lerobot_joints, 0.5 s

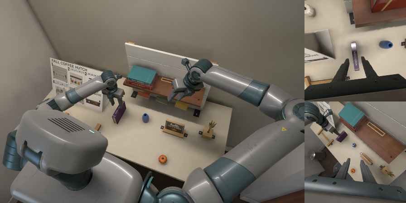R joints 106 42 -105 114 104 -60 34, 560 -108 411, 4 35 -93, 58 -77 -27, 40. L joints 39 37 -47 101 52 -101 44, 573 262 142, 0 0 -100, 0 -100 0, 48. Torso joints 845. Base. Camera 13 -217 1200, 52 22 -83, 36 -93 -2
{"right_j1.pos": 105.6, "right_j2.pos": 41.8, "right_j3.pos": -105.4, "right_j4.pos": 114.3, "right_j5.pos": 103.7, "right_j6.pos": -60.5, "right_j7.pos": 33.7, "right_grip.pos": 31, "left_j1.pos": 38.9, "left_j2.pos": 37.1, "left_j3.pos": -47.2, "left_j4.pos": 100.7, "left_j5.pos": 52.5, "left_j6.pos": -100.9, "left_j7.pos": 44.4, "left_grip.pos": 38, "t1.pos": 845.0, "forward.pos": 0.0, "left.pos": 0.0, "turn_left.pos": 0.0}

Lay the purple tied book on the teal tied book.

{"right_j1.pos": 105.6, "right_j2.pos": 41.8, "right_j3.pos": -105.4, "right_j4.pos": 114.3, "right_j5.pos": 103.7, "right_j6.pos": -60.5, "right_j7.pos": 33.7, "right_grip.pos": 31, "left_j1.pos": 36.2, "left_j2.pos": 35.4, "left_j3.pos": -49.1, "left_j4.pos": 95.1, "left_j5.pos": 49.1, "left_j6.pos": -95.3, "left_j7.pos": 41.3, "left_grip.pos": 38, "t1.pos": 845.0, "forward.pos": 0.0, "left.pos": 0.0, "turn_left.pos": 0.0}
